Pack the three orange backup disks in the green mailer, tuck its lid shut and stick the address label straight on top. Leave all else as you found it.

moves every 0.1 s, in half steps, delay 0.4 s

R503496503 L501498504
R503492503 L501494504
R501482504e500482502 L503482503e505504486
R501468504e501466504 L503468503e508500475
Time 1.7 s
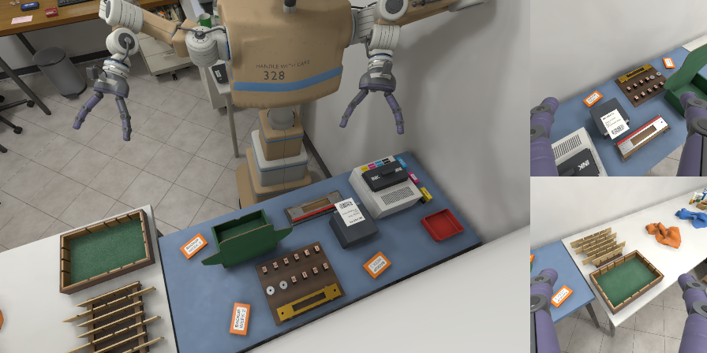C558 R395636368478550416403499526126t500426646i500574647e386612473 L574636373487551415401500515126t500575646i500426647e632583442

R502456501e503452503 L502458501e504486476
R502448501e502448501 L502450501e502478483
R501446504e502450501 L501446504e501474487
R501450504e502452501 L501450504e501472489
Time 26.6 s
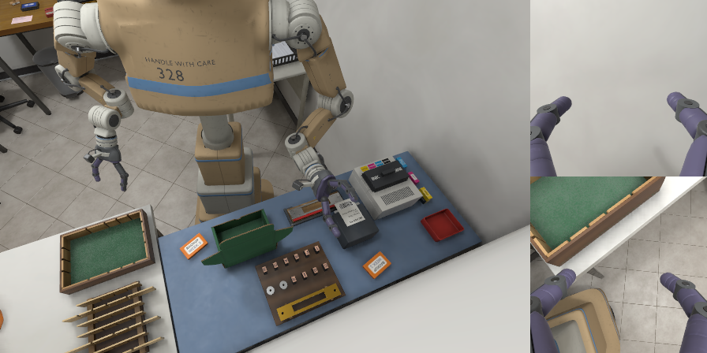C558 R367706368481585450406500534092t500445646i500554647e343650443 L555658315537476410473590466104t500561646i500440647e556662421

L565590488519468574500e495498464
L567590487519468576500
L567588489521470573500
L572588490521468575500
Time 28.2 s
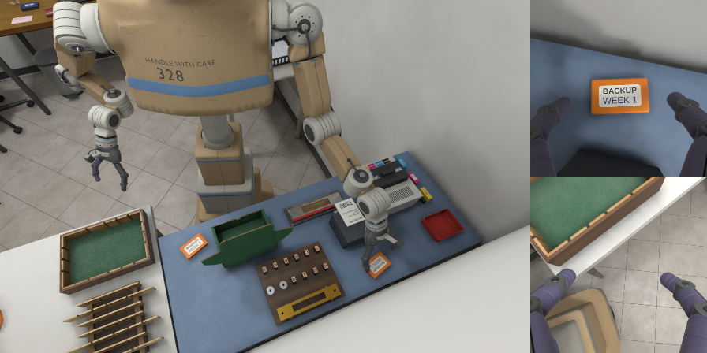C558 R367706368481585450406500534092t500445646i500554647e343649443 L596719309530586459419500441104t500561646i500440647e546658392

hold
hold
L500506500t500496500i500504500
L502518500t500492501i500510501
L503530497t500497500i500503500
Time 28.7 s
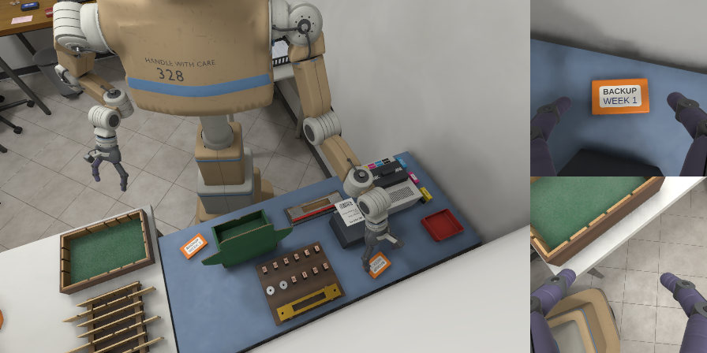C558 R367706368481585450406500534092t500445646i500554647e343649443 L596719309530586459419500441104t500561646i500440647e546658392

L505536495t500501500i500499500
L503534495
L501528498
L502520500
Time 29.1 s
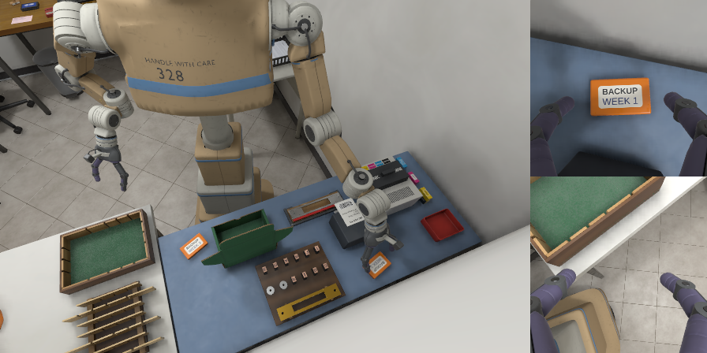C558 R367706368481585450406500534092t500445646i500554647e343649443 L596723308530586459419500441092t500555647i500446647e547657390

L500512500i500499500
hold
hold
L500496502
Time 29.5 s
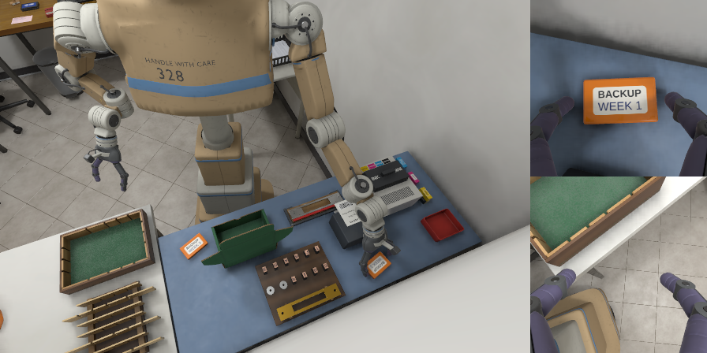C558 R367706368481585450406500534092t500445646i500554647e343649443 L597730307530586459419500441099t500558646i500443647e548654386

Lt500494500i500505500
Lt500488500i500511500
Li500511500
Lt500492500i500504500
Lt500506500i500501500
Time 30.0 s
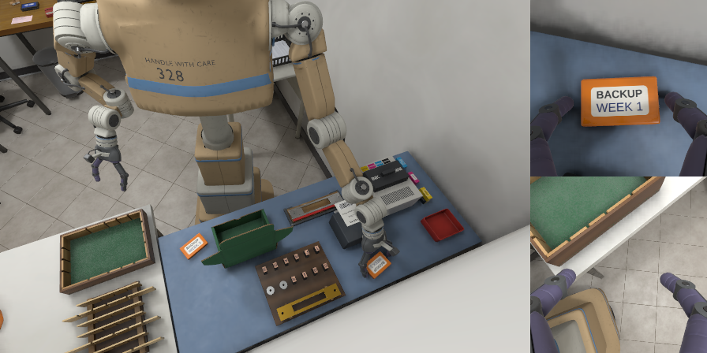C558 R367706368481585450406500534092t500445646i500554647e343649443 L597731307530586459419500441099t500558646i500442647e549654385

Lt500501500i500509500
Lt500495500i500518499
Lt500486499i500524497
Lt500485500i500520498
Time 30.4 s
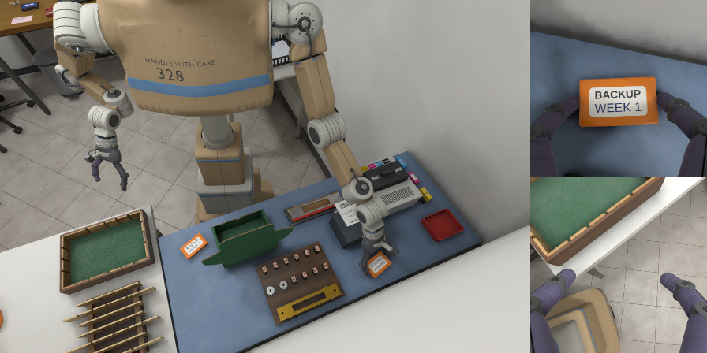C558 R367706368481585450406500534092t500445646i500554647e343649443 L597731307530586459419500441082t500549646i500450647e549654385

Lt500483499i500522497
hold
hold
hold
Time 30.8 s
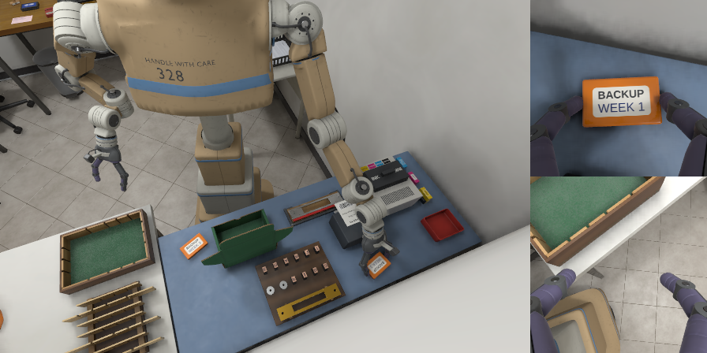C558 R367706368481585450406500534092t500445646i500554647e343649443 L597731307530586459419500441079t500551646i500455646e549654385

L497484503
L493470504498498500500
L480450503496496501500
L465430501496494501500
L448416497495492503500
L434412494491488504500t500485499i500521498e472518521
L428410492491488504500e484512517
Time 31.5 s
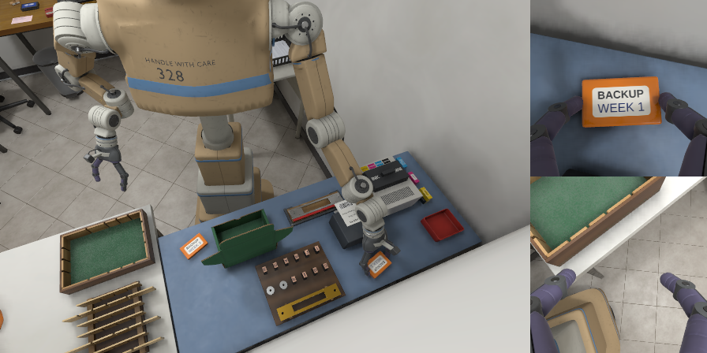C558 R367706368481585450406500534092t500445646i500554647e343649443 L596727307530586459420500440079t500551646i500455646e546657389

L425410490491488504500e496504509
L427418496493490506500e510500508
L428428510495492505500
L430452534t500484499i500523497
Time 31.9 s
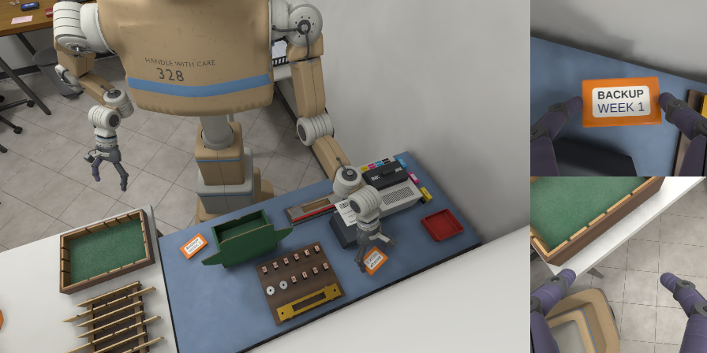C558 R367706368481585450406500535092t500445646i500554647e343649443 L584709306531584456424494435079t500551646i500455646e540661394

L430476559502502501500
L429490578507506502500
L430500588509508502500
L430504592511510501500
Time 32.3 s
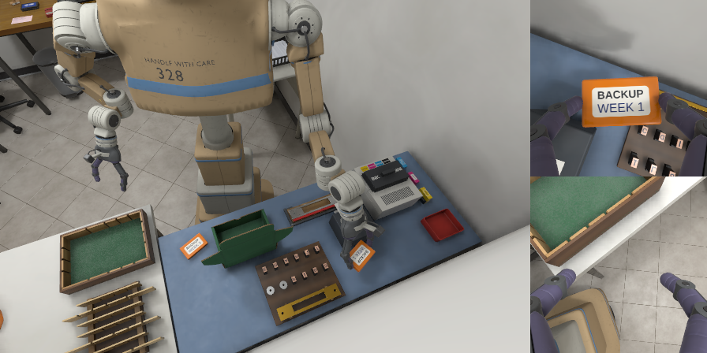C558 R367706368481585450406500534092t500445646i500554647e343649443 L568693306531583454429488431079t500550646i500455647e546662398

L429506594511510501500
L431506594511510501500e552474524
L430504590511510501500
L427506578511510501500
